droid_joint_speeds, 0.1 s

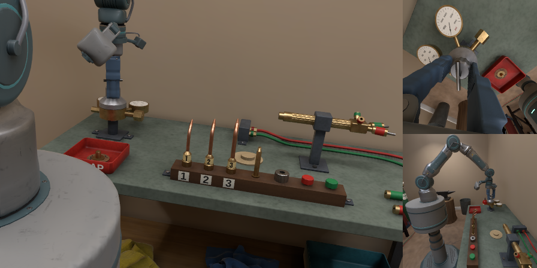R joints 15 41 94 -1 44 -106, 602 -158 126, 0 -1 -100, -100 -3 0, 37. Torso joints 247. Camera -398 -164 404, 91 -22 -36, -20 -98 9

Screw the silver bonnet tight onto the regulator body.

[-0.08, 0.02, -0.03, -0.01, 0.04, 2.34, 1.00, 0.000]
